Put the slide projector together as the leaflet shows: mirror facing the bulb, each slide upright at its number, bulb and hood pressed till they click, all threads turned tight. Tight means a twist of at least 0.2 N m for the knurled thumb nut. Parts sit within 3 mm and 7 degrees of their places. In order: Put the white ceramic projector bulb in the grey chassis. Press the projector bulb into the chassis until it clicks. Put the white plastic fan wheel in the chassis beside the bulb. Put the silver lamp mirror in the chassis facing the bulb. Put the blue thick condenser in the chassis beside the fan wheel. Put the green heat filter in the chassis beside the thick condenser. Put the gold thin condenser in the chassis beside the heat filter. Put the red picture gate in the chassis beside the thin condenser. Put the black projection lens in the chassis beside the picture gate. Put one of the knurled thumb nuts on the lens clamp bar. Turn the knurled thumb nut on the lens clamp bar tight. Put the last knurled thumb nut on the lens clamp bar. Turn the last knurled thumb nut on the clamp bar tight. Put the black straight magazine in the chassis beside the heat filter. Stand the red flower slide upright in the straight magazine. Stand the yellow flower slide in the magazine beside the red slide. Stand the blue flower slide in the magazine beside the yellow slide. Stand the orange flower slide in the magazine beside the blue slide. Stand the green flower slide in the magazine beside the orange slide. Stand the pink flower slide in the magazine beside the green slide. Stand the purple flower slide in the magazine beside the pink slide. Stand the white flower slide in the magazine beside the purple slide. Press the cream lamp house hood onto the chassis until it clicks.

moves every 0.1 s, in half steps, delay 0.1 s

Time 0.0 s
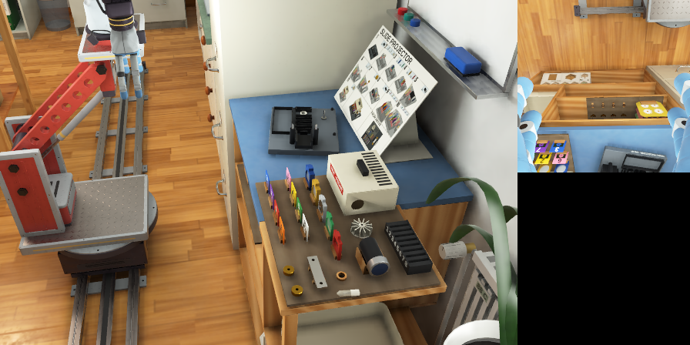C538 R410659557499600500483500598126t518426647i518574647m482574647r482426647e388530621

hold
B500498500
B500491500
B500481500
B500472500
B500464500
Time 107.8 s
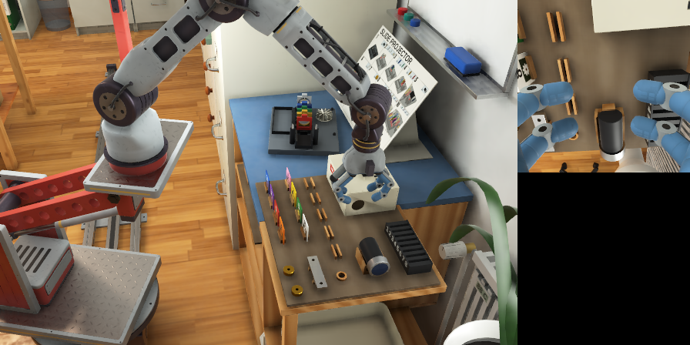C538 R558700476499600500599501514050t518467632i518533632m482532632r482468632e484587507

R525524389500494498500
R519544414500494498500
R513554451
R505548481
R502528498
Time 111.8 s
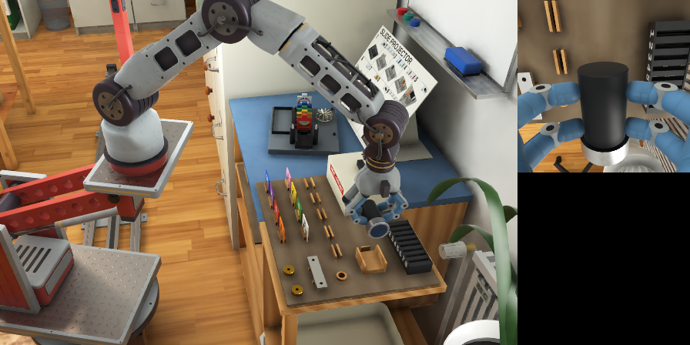C538 R559698470500600500599500514036t518474630i518525630m482525630r482475630e484588504

R465496629500508502500
R465500629500508502500
R467500630500508502500
R465498631502508500500
R465498631502506500500
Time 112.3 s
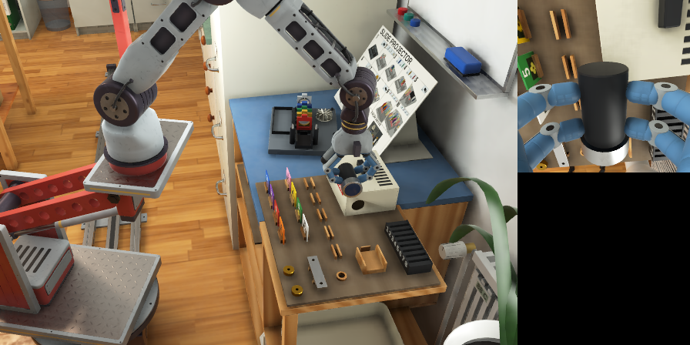C538 R550698505500600499600500507036t518474630i518525630m482525630r482475630e477577522

R465498629502506502500
R467500628502508502500
R465500629502508500500
R465500631500508500500
R465500631500506502500
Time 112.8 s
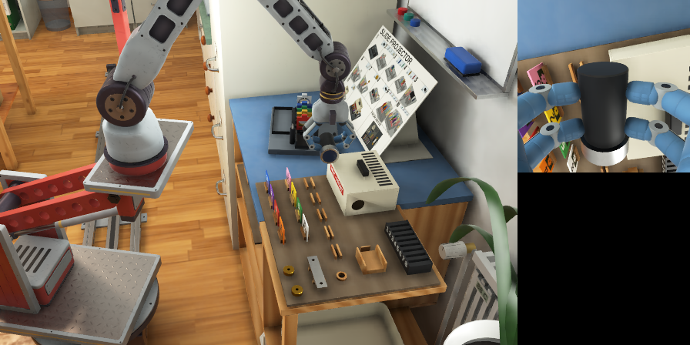C538 R541698537500600500600500501036t518474630i518525630m482525630r482475630e472572535

R467500630502506502500
R467498628502508500500
R466504625502508500500
R473526603502506502500
R481550576502504502500
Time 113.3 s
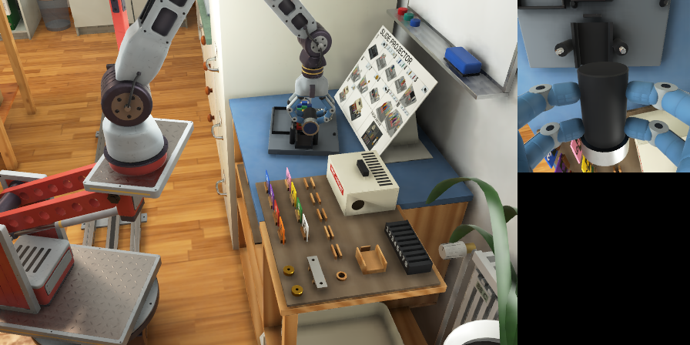C538 R532700573500600500600500494036t518474630i518525630m482525630r482475630e468571554

R490556540
R496546513
R500526500
R500508500500500500500
hold
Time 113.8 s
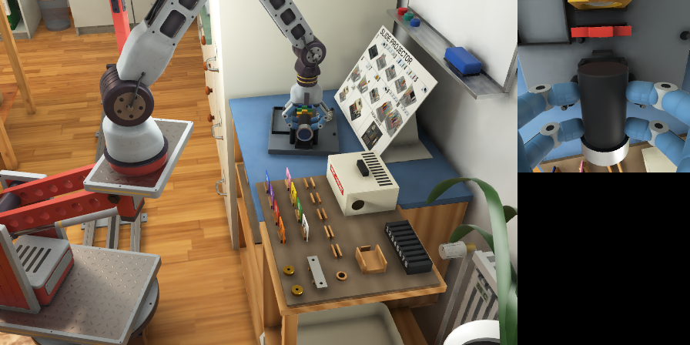C538 R531710578499600500600501493036t518474630i518525630m482525630r482475630e473575558

hold
R500500498
R500504500
R500508500
R500510502
R500510500
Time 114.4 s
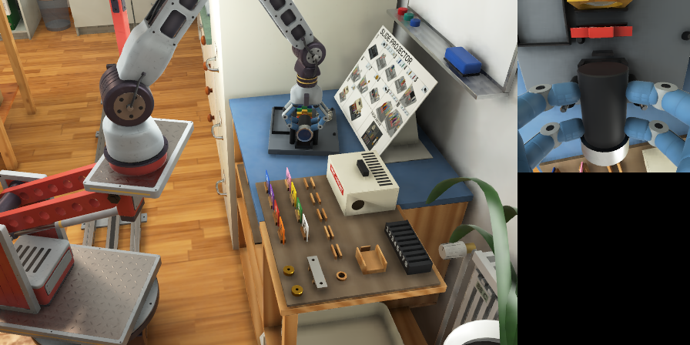C538 R531711579499600500600501493036t518474630i518525630m482525630r482475630e474576559

R500512500498500498500
R500512500
R500510500
R500508500
R500510500
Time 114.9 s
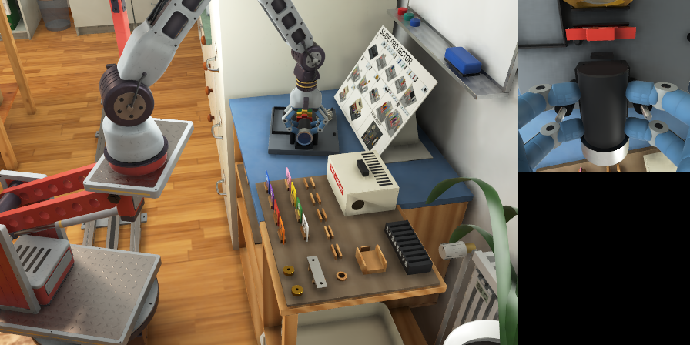C538 R531714579500600499600500493036t518474630i518525630m482525630r482475630e476577560

R500510500
R500510500t500506497i500492497m500491497
R500510500
R500510500
R500510500
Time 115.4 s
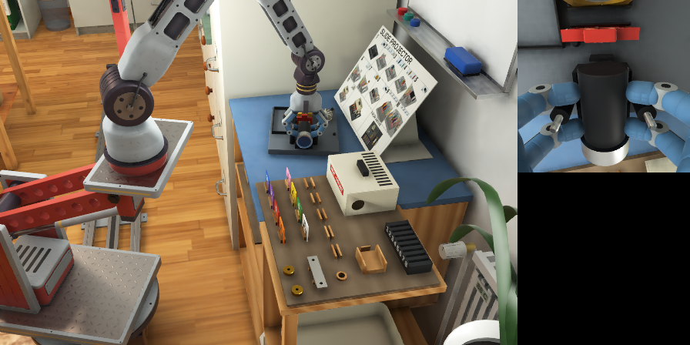C538 R531717579500600499600500493036t518474630i518526630m482526630r482475630e477579560

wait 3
R500500500t500505498i500493498m500493498r500507498
Rt500502499i500498499m500498499r500502499
Rt500499500i500501500m500501500r500499500
hold
Rt500498500i500501500m500501500r500499500
Ri500501500m500501500r500499500
Rt500497500i500503500m500503500r500497500
Rt500497500i500504500m500503500r500496500
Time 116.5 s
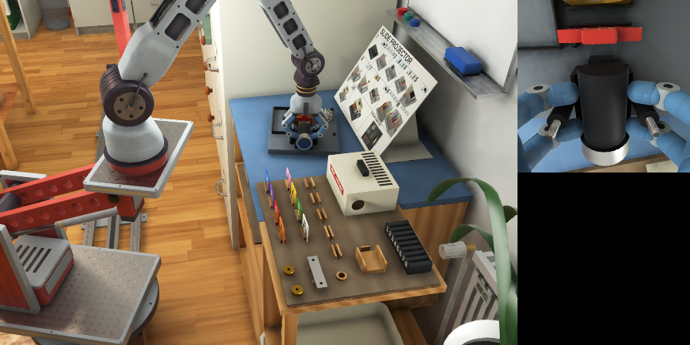C538 R531718579500600499600500493040t518472630i518528630m482528630r482473630e478579561

Rt500497500i500503500r500497500
Ri500501500
R500496500m500501500
R500478500r500499500
R500456498
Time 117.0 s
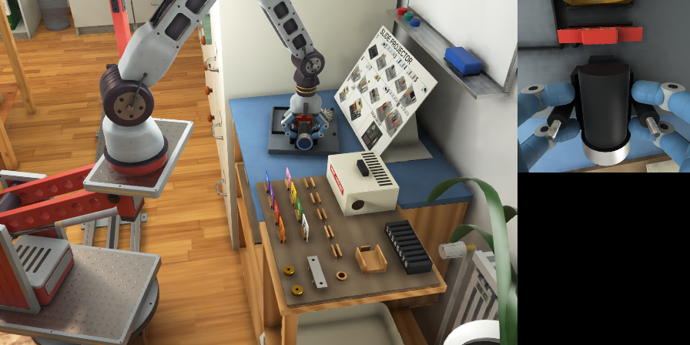C538 R531718579500600499600500493046t518469630i518531630m482530630r482470630e478579561

R499436492
R499430480500498502500
R499446441500496502500
R501470403500494500500
R499492377500494500500
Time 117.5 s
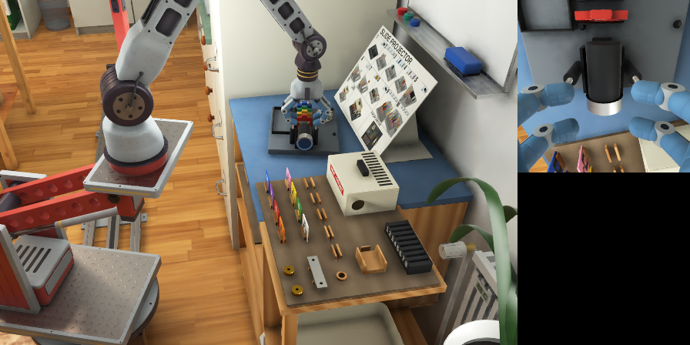C538 R531703573500600499600500495046t518469630i518531630m482531630r482469630e469571555

R498504369500494500500
R498510367500492500500
R498508367498492500500
R499510365498492498500
R499510365498492498500
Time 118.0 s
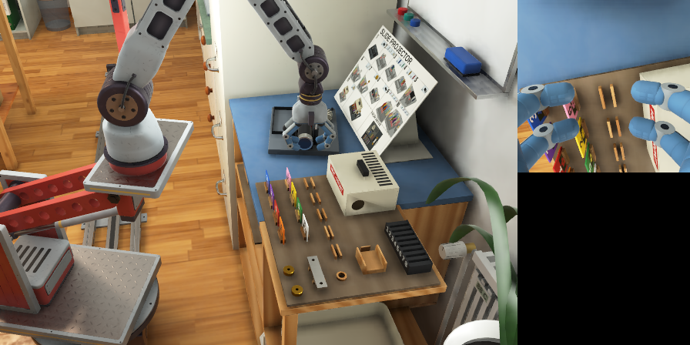C538 R530704534500600500600500502046t518469630i518531630m482531630r482469630e469569534

R498510365498494500500
R498510367498494500500
R499510365498492500500
R499510365498492500500
R497512365498494500500
